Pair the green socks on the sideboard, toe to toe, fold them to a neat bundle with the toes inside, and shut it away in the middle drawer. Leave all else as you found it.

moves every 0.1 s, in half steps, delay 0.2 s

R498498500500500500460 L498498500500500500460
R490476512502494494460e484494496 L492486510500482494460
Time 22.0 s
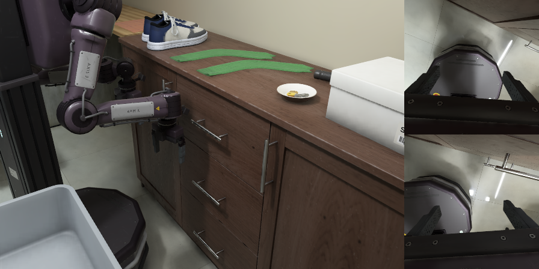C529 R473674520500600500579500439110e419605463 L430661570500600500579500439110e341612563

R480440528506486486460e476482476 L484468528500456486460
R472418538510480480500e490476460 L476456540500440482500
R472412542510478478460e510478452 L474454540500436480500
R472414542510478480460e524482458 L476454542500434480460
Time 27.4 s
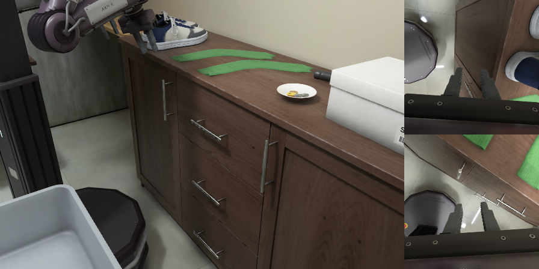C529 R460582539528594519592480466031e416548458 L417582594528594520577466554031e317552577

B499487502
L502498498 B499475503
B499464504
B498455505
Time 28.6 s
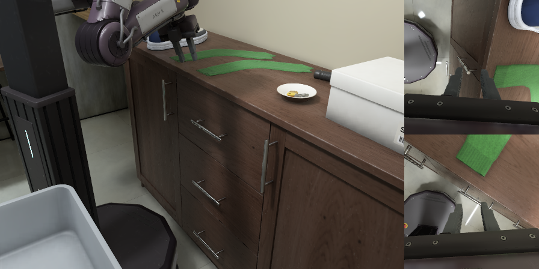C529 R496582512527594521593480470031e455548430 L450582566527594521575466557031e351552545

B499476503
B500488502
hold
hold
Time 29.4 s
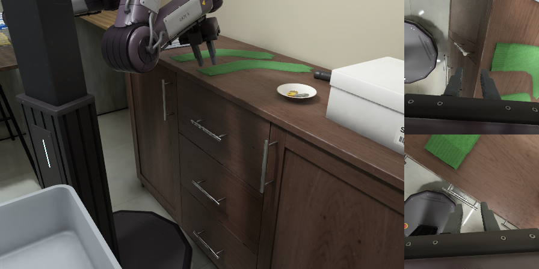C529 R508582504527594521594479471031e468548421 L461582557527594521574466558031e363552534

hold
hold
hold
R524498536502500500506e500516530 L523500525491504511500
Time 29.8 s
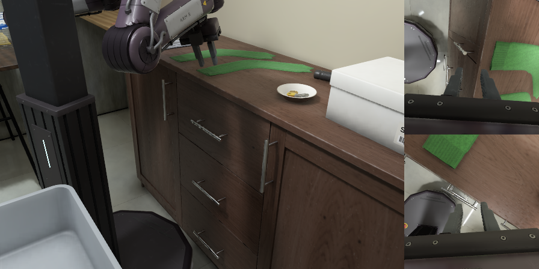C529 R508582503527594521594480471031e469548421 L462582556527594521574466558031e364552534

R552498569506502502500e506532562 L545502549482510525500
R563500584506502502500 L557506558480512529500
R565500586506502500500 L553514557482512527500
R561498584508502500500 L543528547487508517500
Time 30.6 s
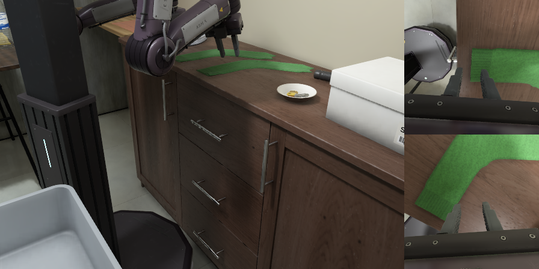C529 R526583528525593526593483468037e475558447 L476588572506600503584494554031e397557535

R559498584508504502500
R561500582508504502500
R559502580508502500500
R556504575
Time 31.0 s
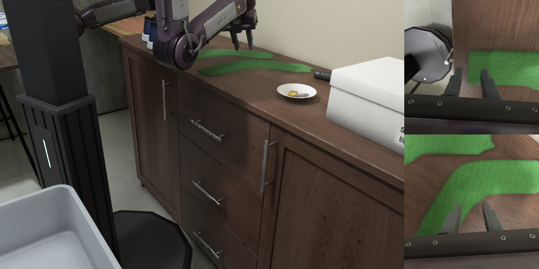C529 R541582549524592530593487466037e489559463 L477590573505600503584494554031e397557535

R554510571504502500500
R550516567504502500500
R548520565
R546522563e568458540
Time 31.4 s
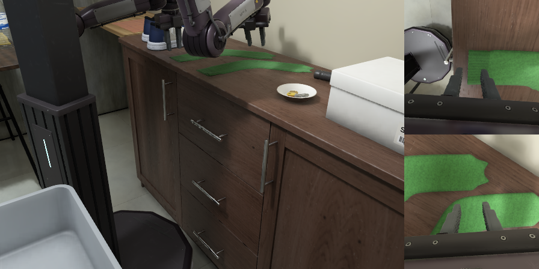C529 R553584566524591533593489464037e506554472 L477590573505600503584494554031e397557535

R545520559504500500500
R528512534
R508502508
hold
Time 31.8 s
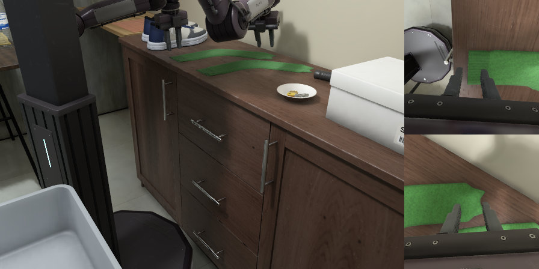C529 R564589581524591534592490463037e520546481 L477590573505600503584494554031e397558535

hold
hold
hold
R496500502
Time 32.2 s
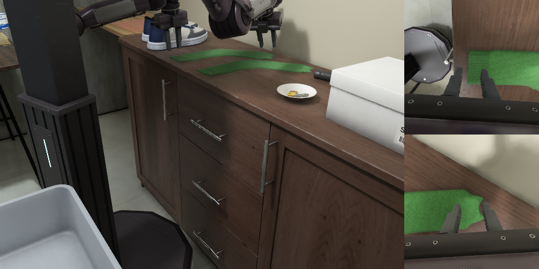C529 R565589582524591535592490463037e521545481 L477590573505600503584494554031e397558535

L498498502
hold
hold
hold
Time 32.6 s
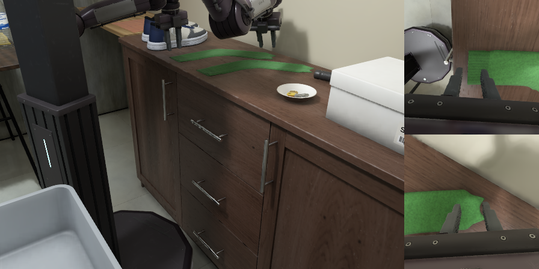C529 R565590582524591535592490463037e521545482 L477590573505600503584494554031e397558535

Re512492503
Re528482502
R498496500e540472502
Re544468503
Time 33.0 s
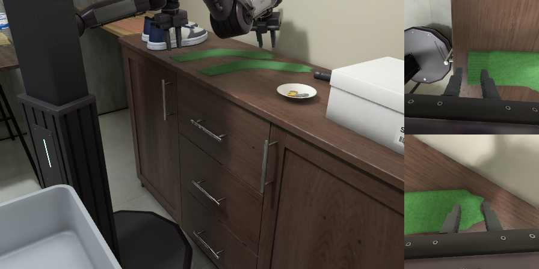C529 R565590582524591535592490463037e522545482 L477590574505600503584494554031e397558535

Re544464503
Re544462503
Re542460505
Re540458504
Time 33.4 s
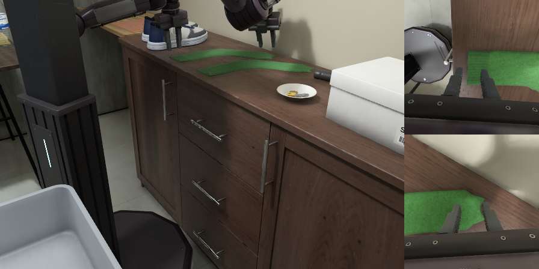C529 R565589582524591535592490463037e531539481 L477590574505600503584494554031e397558535

Re536456506
Re534456508
Re531454510
Re527452512
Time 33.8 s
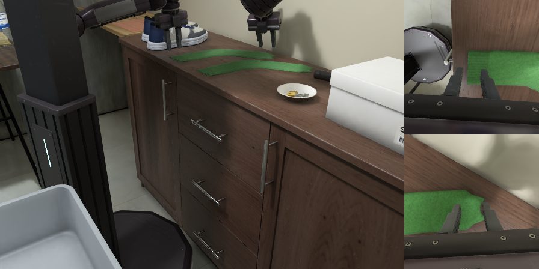C529 R565589582524591535592490463037e539530481 L477590574505600503584494554031e397558535

Re523452511
Re521454513
Re519454515
Re515452517
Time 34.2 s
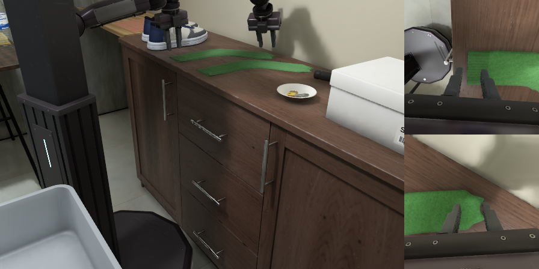C529 R565590582524591535592490463037e546520482 L477590574505600503584494554031e397557535

R498498498e509462515
hold
hold
hold
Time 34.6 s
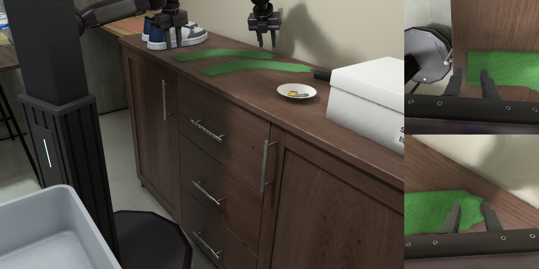C529 R565590582524591535592490463037e550510484 L477590574505600503584494554031e397557535

R502514496491500511500 L504530494
R504530494482500525500 L511558491
R504534492480500529500 L506542492
R502532492480500527500 L500512498
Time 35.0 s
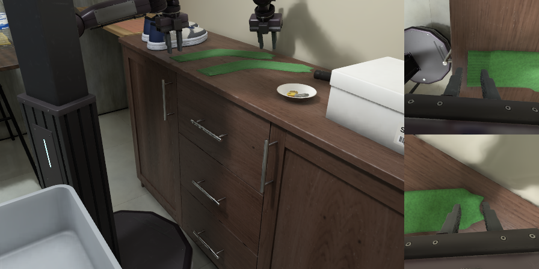C529 R566592582518593531593494463037e549510486 L478594573505600503584494554031e397558533

R500526494487500517500 L498506500
R496518496 L496514498
R496512494 L496512498
hold
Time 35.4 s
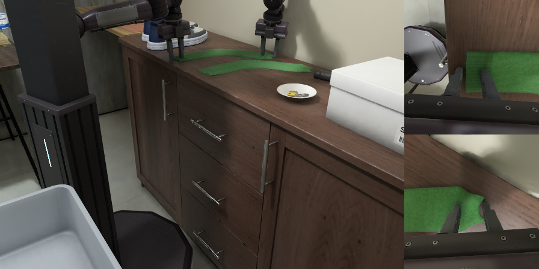C529 R567598581502598520593505464037e541509500 L479599572505600503584494554031e398558531

hold
R486506499498500500477 L504506502500500502483
R478504503500500500463 L510506505500500500469
R480504503500500502500 L510504505
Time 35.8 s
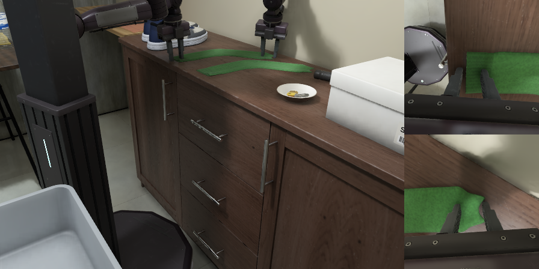C529 R567599581503598520593505464037e540509501 L479599573505600503584494554031e398558530

R492504500
hold
hold
hold
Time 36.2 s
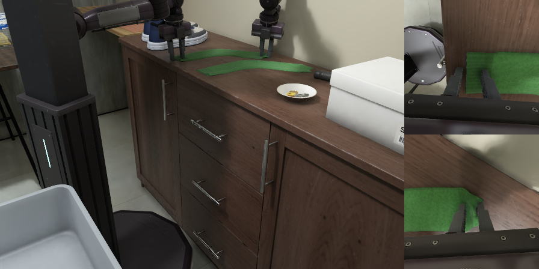C529 R563599582502598520593505464012e539509501 L480600573505600503584494554032e400558531

hold
hold
hold
hold
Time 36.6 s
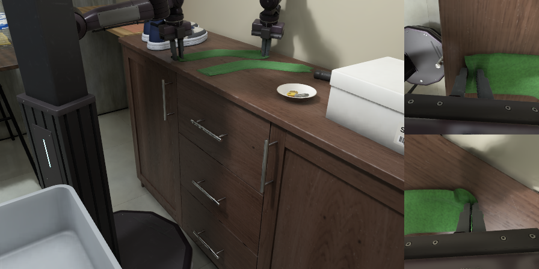C529 R563599582502598520593506464002e539509501 L481599574506600504584493554009e400558531

R502502494 L498502496
R507482484 L505482488502500498500
R514460475e530480472 L511460479504500492500
R516444471 L514444475507500490500
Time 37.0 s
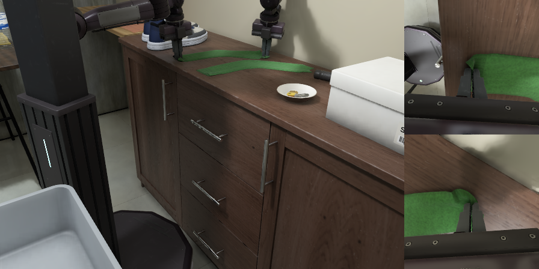C529 R564599582502598519593506464002e540509501 L481599573506600504584493554003e400558531

R514440471 L512442473507500490500
R512442473 L514444475507500490500
R509448477 L511450479507500490500
R505468488 L507468486
